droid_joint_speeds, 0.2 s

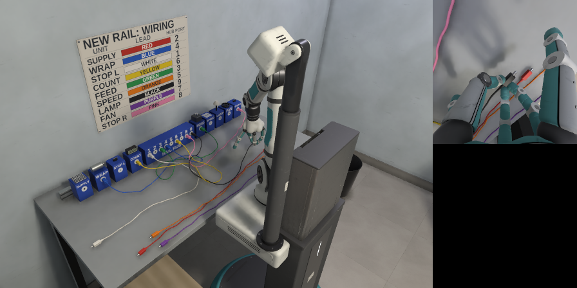R joints 38 8 126 -11 41 160, 379 -292 55, 0 -16 -99, -99 17 -2, 9, tips 0 -12 146, 98 -32 141, 7 10 147, -7 11 146, -98 -32 141. Torso joints 543. Base. Camera -408 812 969, 57 -60 -57, -72 -69 1

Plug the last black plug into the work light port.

[0.13, -0.04, -0.17, 0.23, 0.18, -0.47, 1.00, 0.000, 0.000, 0.000, -0.013, 0.005, 0.008, 0.000, 0.000, 0.000, 0.000, 0.000, 0.000, 0.013, 0.005, 0.008, 0.000, 0.000, 0.000, 0.00]
